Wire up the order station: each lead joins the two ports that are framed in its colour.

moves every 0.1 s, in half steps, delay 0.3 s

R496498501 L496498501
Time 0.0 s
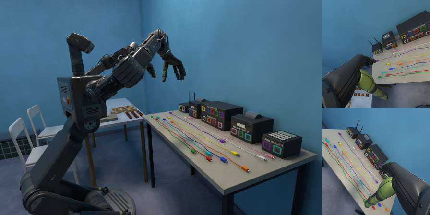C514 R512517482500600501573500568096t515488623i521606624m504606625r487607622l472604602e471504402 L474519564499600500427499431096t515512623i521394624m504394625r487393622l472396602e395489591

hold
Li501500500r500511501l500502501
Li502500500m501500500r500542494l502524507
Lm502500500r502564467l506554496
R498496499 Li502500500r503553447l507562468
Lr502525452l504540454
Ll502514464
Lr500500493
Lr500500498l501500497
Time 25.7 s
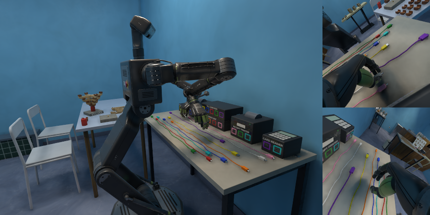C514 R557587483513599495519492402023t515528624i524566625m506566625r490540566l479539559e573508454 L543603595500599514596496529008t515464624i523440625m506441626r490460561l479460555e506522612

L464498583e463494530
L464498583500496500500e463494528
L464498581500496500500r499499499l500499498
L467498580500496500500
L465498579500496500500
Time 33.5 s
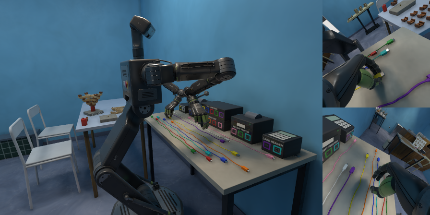C514 R556587483513599495519492402023t515528624i524566625m506566625r490540566l479539559e573508454 L511607605494599513592500539013t515467624i524440625m507440625r490459565l479461559e481519630

L494472511t500494498r500500497l500500498
L481480536t501493498i500501500m500506497r500500497l500500498
L470490564m500507497l500499498
L464496576500502500500r500499497l500499498
L464496576l500499498
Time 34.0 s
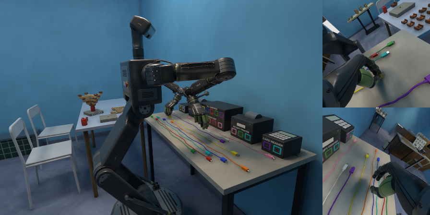C514 R557587483513599495519492402023t515528624i524566625m506566625r490540566l479539559e573508454 L510602606495599513592500539001t515460623i523446623m506441625r490460561l479460555e480516631

L464498576l500499498
L467498573r499499499
L472504558502502501500r499499499l500499499
L480512540
L491518520r500499499e503502499
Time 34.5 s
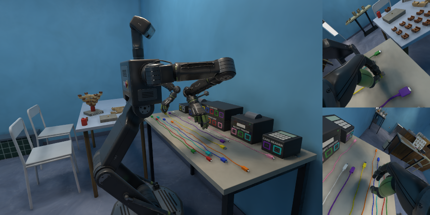C514 R556587484513599495519492402023t515528624i524566625m506566625r490540566l479539559e573508454 L501601626495599512592500539001t516460623i523447623m506441625r490459557l478459552e467514635

L496518505e511500498
L499514497e507504498
L499508496e503504499
L499506496m500506498
hold
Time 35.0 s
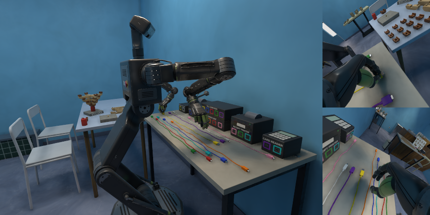C514 R556587484513599495519492402023t515528624i524566625m506566625r490540566l479539559e573508454 L497605636495599513593500538001t516460623i523447623m506441625r490457556l478458551e464515635

Lt500496498i500497500m500501499r500501502l500501501
Lt499505500i501491501m500495500r500502506l501501503
Lt499511501i501487502m500491501l501502507
L499504497t499513502i501487503m500491502l501502506
Lt498514502r500500502
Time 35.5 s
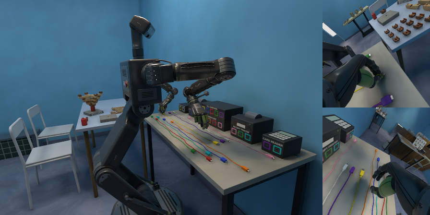C514 R556587483513599495519492402023t515528624i524566625m506566625r490540566l479539559e573508454 L497606636495599513593500538002t516461623i523446623m506442624r490458557l478458551e465515635

Lt498510501i500498500r500500502l500501503
Lt498506500r500500502
L499496497t499502500r500500502
L499490497t500497500r500500502
L501484496t501496500r500500502
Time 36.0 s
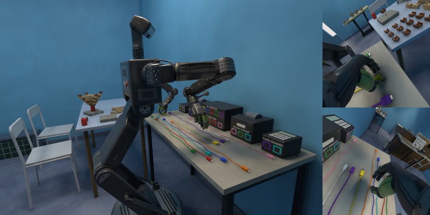C514 R556587484513599495519492402023t515528624i524566625m506566625r490540566l479539559e573508454 L497607636495599513593500538029t515477625i524433625m506433625r490459563l479461559e465516635

L504478489500494500500
L507474479500486500500
L510478472500480500500t500499500
L511484468500478500500
L509490473500482500500
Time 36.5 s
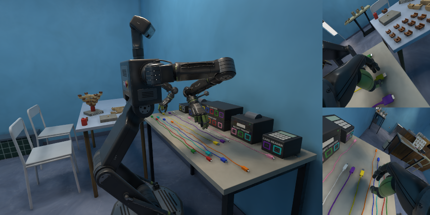C514 R556587484513599495519492402023t515528624i524566625m506566625r490540566l479539559e573508454 L497604634494599513591500541026t515474624i524433625m506433625r490460566l479461560e464515635

L506492481500488500500
L504494489
hold
hold
hold
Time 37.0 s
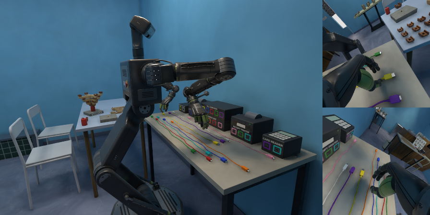C514 R556587483513599495519492402023t515528624i524566625m506566625r490540566l479539559e573508454 L500601628492599512584500554026t515474624i524433625m506433625r490460566l479461560e464514635

R517500482501500498500t500493500i500506500m500506500
R536502463503502497500
R555504445504502495500
R568504430504500493500
R574504424504500495500
R574504424504502495500
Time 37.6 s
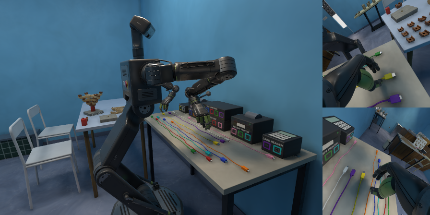C514 R560588480514599495518493402032t515524625i524570625m506570625r490540566l479539559e572507449 L500601628492599512584500554026t515474624i524433625m506433625r490460566l479461560e465514635

R574504424502502494500
R572504423502502494500e463508416
R569504422502502494500e457520414
R566502419503502492500e455524426
R564502416504500493500e452526429
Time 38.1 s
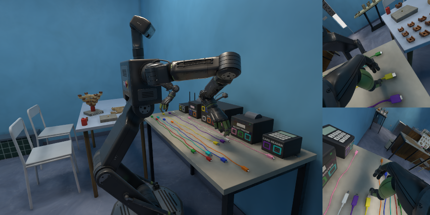C514 R580589460518598499516496401036t515522624i524572625m506572625r490540566l479539559e566504425 L500600628492599512584500554026t515474624i524433625m506433625r490460566l479461560e465514635

R564502416504500495500
R566502417502502494500
R567504426503502492500
R567504440503502492500
R563504456504502495500
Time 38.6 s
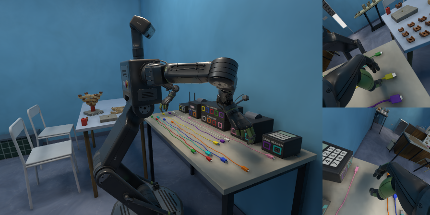C514 R599591438522597502515499401036t515521624i524572625m506572625r490540566l479539559e553509404 L500600628492599512584500554026t515474624i524433625m506433625r490460566l479461560e465514635

R553502476
R539502492501500496500
R519500500
hold
hold
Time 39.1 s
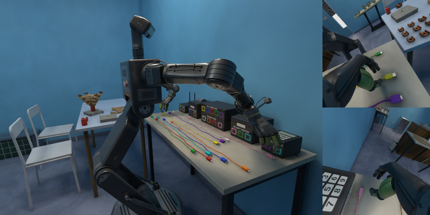C514 R617593423526596504513501401036t515521624i524572625m506572625r490540566l479539559e551510402 L500600628492599512584500554026t515474624i524433625m506433625r490460566l479461560e465514635

hold
R505506504
R515516511
R523524518
R527530520
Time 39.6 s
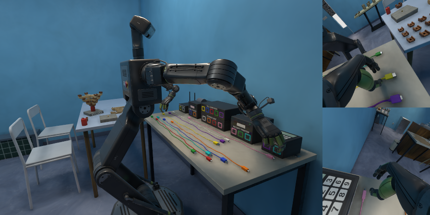C514 R620593423528596505513501401036t515521624i524572625m506572625r490540566l479539559e552511403 L500600628492599512584500554026t515474624i524433625m506433625r490460566l479461560e465514635

R520532515
R510530508
R503526503
R496522499
R484516497e501500503
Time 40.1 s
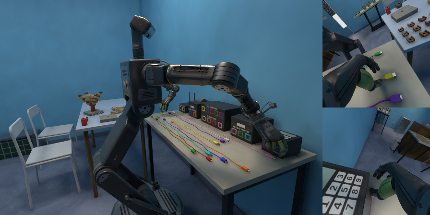C514 R626600427528596504513501401036t515521624i524572625m506572625r490540566l479539559e558514411 L500601628492599512584500554026t515474624i524433625m506433625r490460566l479461560e465514635

R473508493e493496489
R463502492e483502475
R455500489e477508469
R458498488e478504471
R460498488
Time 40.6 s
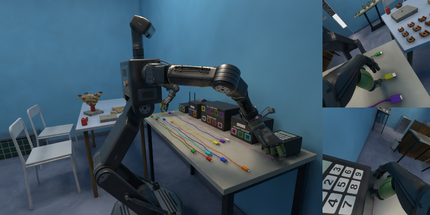C514 R624606426528596504513501401036t515522624i524572625m506572625r490540566l479539559e559515412 L500601628492599512584500554026t515474624i524433625m506433625r490460566l479461560e465514635

R461500491
R467498493
R475498494
R483498494
R490498499
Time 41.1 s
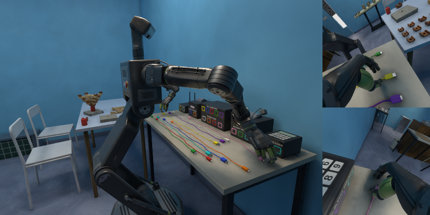C514 R613606424528596504513500401036t515521624i524572625m506572625r490540566l479539559e553516404 L500600628492599512584500554026t515474624i524433625m506433625r490460566l479461560e464515635

hold
hold
R498488499t500505500i500495500m500495500 L495490496
R498476499t501513497i499494499m500494498l500500499 L493478489
R494462500500504500500t500504500i500496500m500496500l500500501 L490468480
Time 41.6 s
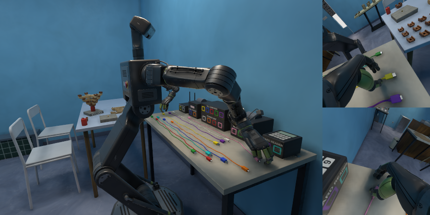C514 R609606423528596504513500401036t515521624i524572625m506572625r490540566l479539559e551516402 L500600628492599512584500554026t515474624i524433625m506433625r490460566l479461560e464515635

R488454504500510500500t501515496i499493498m500493497r500500499l500500499 L484464471
R478450509501520503500t499496501i500501500m500501501r500500501l500500501 L482470466
R470450515503530503500t501510497i500494498m500495498r500500499l500500499 L479480461498498499500
R461458521501534503500t499492502i501503501m500503502r500500501l500500501 L479490457e489490502
R454466523501536503500 L477496454e491494501
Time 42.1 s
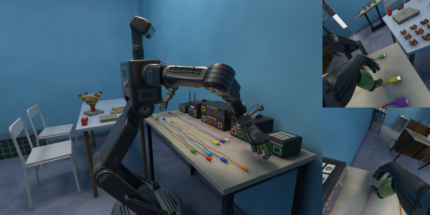C514 R607599423528596503510500400021t516530623i523566625m506566625r490540565l479539559e549514400 L498594624492599512584500554026t515474624i524433625m506433625r490460566l479461560e461512636

R452476524503536503500 L478500452
R452486522503534503500 L477502454
R450492523503534503500 L480504459
R447496526503536505500 L484508467
R444498528503536505500 L489510477
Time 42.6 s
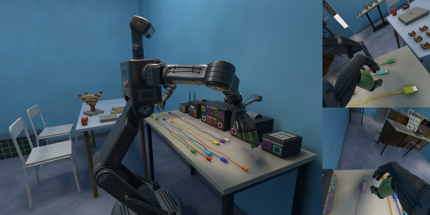C514 R597589428525597497479503402024t515528624i524567625m506567625r490540566l478539560e550512401 L493592612492599511584500555026t515474624i524433625m506433625r490460566l479461560e457511636

R442500527501534503500 L492510485
R442498527501534503500 L494504492
R442498527503536503500e508500509 L497500497
R443500525503536503500e506496506
R445500526503534503500e503502503
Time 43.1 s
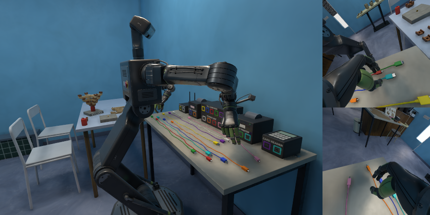C514 R582588435520597491448503415025t515527624i524567625m506567625r490540566l478539560e553513404 L489594604492599511583500555026t515474624i524433625m506433625r490460566l479461560e457512636

R445500526503534503500e500508500
R445498526503536503500e500504500 L498498499501500498500
R448500523503536505500
R451506521504534506500 L498498499
R453510520503534503500
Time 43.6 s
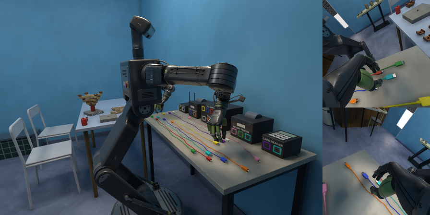C514 R567588443514598487423503437025t515527624i524567625m506567625r490540566l478539560e554514405 L489595604492599511583500555026t515474624i524433625m506433625r490460566l479461560e457512636

R458512519503534503500
R463514517503532503500
R470516513504526501500
R480514508502520501500
R488510504501514503500
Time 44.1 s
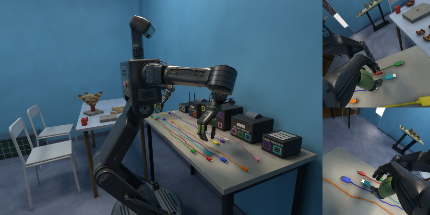C514 R553590449506599486406501465025t515527624i524567625m506567625r490540566l478539560e553515404 L489595603493599511583500555026t515474624i524433625m506433625r490460566l479461560e457512636

R493504502
R496500499500502500500
R498498499
hold
R500500500 L498500499
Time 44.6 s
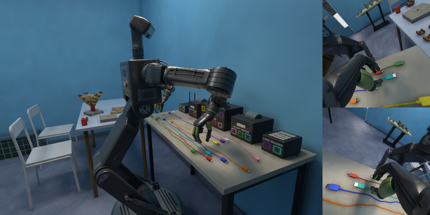C514 R548594452502599486402500482025t515527624i524567625m506567625r490540566l478539560e552517403 L489595604493599511583500555026t515474624i524433625m506433625r490460566l479461560e457512636

R504508493 L496510505
R511520487 L494522513
R515534482503502499500 L492534518499498502500
R517542480 L491542520
R511540485 L494538513
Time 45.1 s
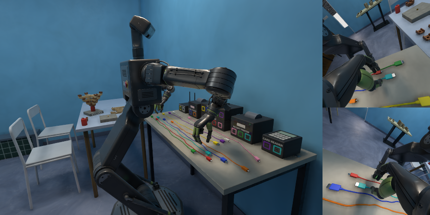C514 R549595451502599486402500482025t515527624i524567625m506567625r490540566l478539560e552517403 L489596604493599511583500555026t515474624i524433625m506433625r490460566l479461560e457513636

R504532493 L496530505
R499522497 L498520499
R496514499 L496514499
R496508499 L496508499
L496504499
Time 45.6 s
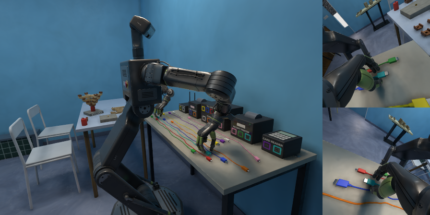C514 R553606447503599487401500483025t515527624i524567625m506567625r490540566l478539560e552520404 L487606608492599511583501556026t515474624i524433625m506433625r490460566l479461560e458516636

R498504499
hold
hold
R498502499
R498500499t500505500i500496500m500495500 Lt500495500i500504500m500504500
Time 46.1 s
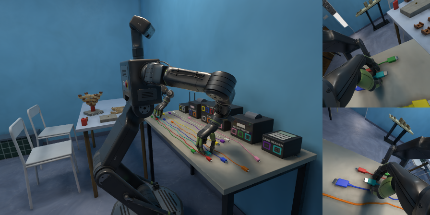C514 R552607447503599487401501483026t515527624i524567625m506567625r490540566l478539560e552521404 L487608608492599511583501556025t515474624i524433625m506434625r490460566l479461560e459517636

hold
Ri500496500m500494500 Lt500495500i500504500m500504500
Rt500506500i500496500m500494500 Lt500495500i500504500m500504500
Rt500501500i500496500m500495500 Lt500495500i500504500m500504500
Ri500495500m500494499 Lt500495500i500504500m500504500
Ri500495500m500494499 Lt500498499i500501500m499500500
Ri500495500m500495500 Lt501489496i499504498m499504498r500500499l500500499
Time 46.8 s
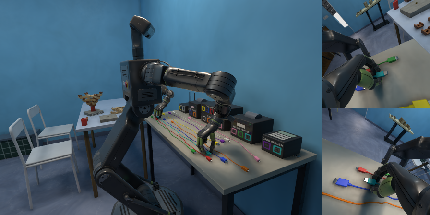C514 R553607447503599487401501483019t515528625i524563625m506561626r490540566l478539560e552521404 L487608608492599511583501556016t515468625i524438625m506438625r490460566l479461560e459517636

Ri500495500m500496500 Lt502480492i498509496m499508496r500500497l501500497
Ri500495500 Lt503475490i498513495m500511495
Rt500512497i499496498m500496498r500500499l501500499 Li498512496r500500497
Rt501523493i497491496m499492495r500500497l501500497 Lr500500497l501499497
R499500497t502531489i496488494m499488493
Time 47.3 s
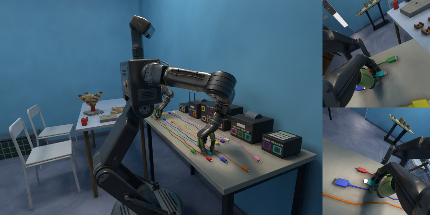C514 R552607447503599487401501483013t516527625i524556626m506553626r490540566l478539560e552521404 L487608608492599511583501556011t515465624i524439625m506440624r490460565l479461559e459517636

R496492499r500500497 L499490497t502484494i498509497m499507497r500500497
R496480499r500500497l501500497 L499482497r500500497l500500498
R500462500500496500500 L499472497l500500498
R504448501500492500500i498486495r500500497e501478498 L501464496r500499497l500500498
R508436507498480499500r500501497l500500498 L506452487502504501500e504478501
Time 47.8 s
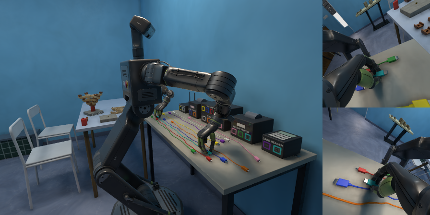C514 R552606447503599487401501483008t515530624i523556625m506552624r490540563l479539557e552521404 L487608608492599511583501556010t515464624i524439625m506440624r490460561l479460555e459517636

R514426513498468499500 L513442479502510501500
R516422514497464501500i498485494m499488494r500501497l500501498 L518436472499516502500r499499499l500499499
R516422514497464501500 L520434467499516502500
R516424514498464499500 L522432465502516501500
R516426514498464499500t503528490r500501499l500501499 L523432463502516501500r500499499l500499499
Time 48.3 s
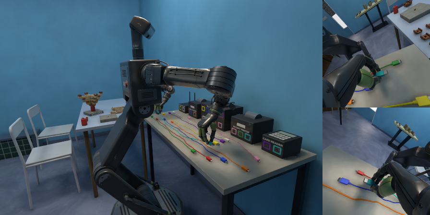C514 R554592449505599487405501469008t515531624i523556626m506552625r490540559l479539554e553516404 L489597605492599512585500553010t515464624i524439625m506440624r490459557l479460552e458513636

R516432514496464499500 L521434463499516502500
R516440514496462499500e519450530 L520436465499518502500t502483494r500499499
R516446514498462499500m499487493r499501499l500501499e517434531 L523436463501518503500t502481493i498511497m500508497
R518452517498464499500e513438530 L527438458501520503500t502480493
R520466517498464499500e513450536 L531446453500520500500i498511496
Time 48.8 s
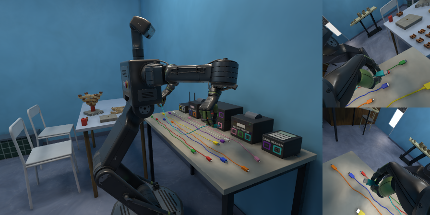C514 R560571453509599488422500438008t515531624i525556626m506552625r490541557l478541552e557510408 L495578596493599513592501539010t515464624i524439625m506440624r490458556l478459551e466507635

R523480518498464499500e512452538 L534456448500520500500i498512496m500509496
R526490522498464499500e512458540 L539472441499522502500t502479492i498513496m500510496
R528496524498464499500e513476536 L540488438501524503500
R525498521498462499500e511490525 L541496436502524501500t501483494i499510497m500508497
R520498517498462499500 L543498436500524500500i498511497
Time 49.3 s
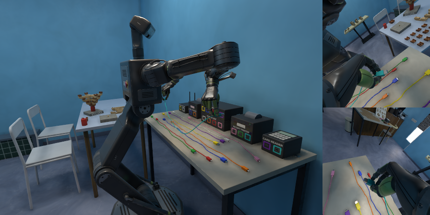C514 R566561458514599491448499414007t516531625i525556626m502550625r490542556l478542551e560494417 L504563584495599515598502520010t515464624i524439626m506440625r490457556l478458551e482499629

R516498514499464497500 L541500434499524502500e576490433
R518496517499464497500 L539500435499524502500e570476424
R519496519498462499500 L540508438500524500500e564488423
R519498519498462499500 L539520441500524500500e556506428
R519500519498464499500 L535534446500524500500
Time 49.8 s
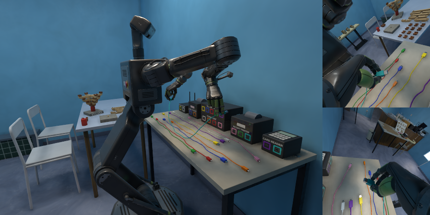C514 R573561463517598495481498402007t516531625i525556626m502550625r490542556l478542551e563490424 L516562566496598517600504497010t515464624i524439626m507440625r490457556l478458551e505496613

R519500519498464499500 L533544452500524500500i498511496
R518500517499464497500 L527552456500522500500t502481493m499509496
R516502516499464497500 L524558462500520500500
R516504516498462499500 L522562465500520500500t502478492i498512496m499510496
R514506515498464499500e499502497 L522562467500518500500t503476490i498514495m499511495e519568456
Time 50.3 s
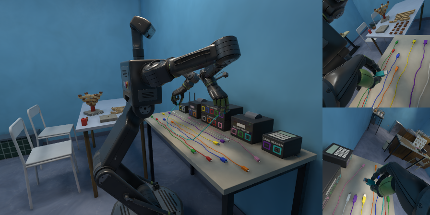C514 R579561468518598500517497401007t516531625i525556626m502550625r490542556l478542551e563489426 L527569550499598518597505475010t515464624i524439626m507440625r490457556l478458551e520499593

R513508513498468499500e497500490 L518556470500516500500t503475490m499512495e510584465
R509508511500472500500e496510486 L515548475500514500500e503578472
R506504508500478500500e497514484 L510536482500510500500e502556475
R501502504501484498500 L506524487501508498500e500534481
R499500502 L502512494
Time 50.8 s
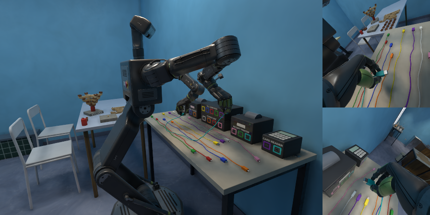C514 R584563472518598504549495413007t516531625i525556626m502550625r490542556l478542551e563489424 L534586540501598519590507458009t515464624i524439626m506441625r490457556l478458551e526515580

hold
hold
L497498501
R497498501
hold
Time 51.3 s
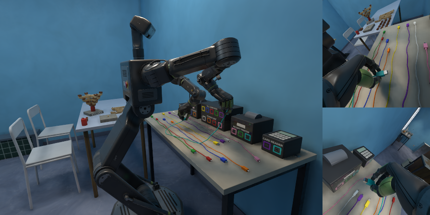C514 R585565473518598507559495419007t516531625i525556626m502550625r490542556l478542551e562491422 L536592537503598519588507452009t515464624i524439626m506441625r490457556l478458551e526524576

B500499499
B503493491
B507483478
R501500496499500502500 B511471463
B514461451
B516453442
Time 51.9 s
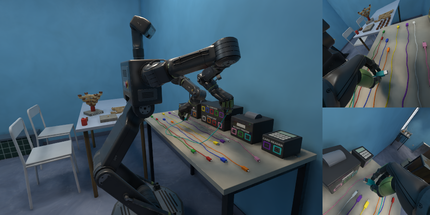C514 R586564470518598506557495418007t516531625i525556626m502550625r490542556l478542551e562491420 L537592534503598518587506451009t515464624i524439626m506441625r490457556l478458551e528523575

B518448435
B519446432
B518447433
B516450437
B515456444
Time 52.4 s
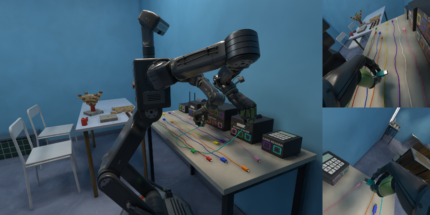C514 R593565424518598502539495408007t516531625i525556626m502550625r490542556l478542551e559491385 L559592497507598518575507434009t515464624i524439626m506441625r490457556l478458551e555524543

B513464454
B510474466
R499496508498500499500 B506485480
hold
hold
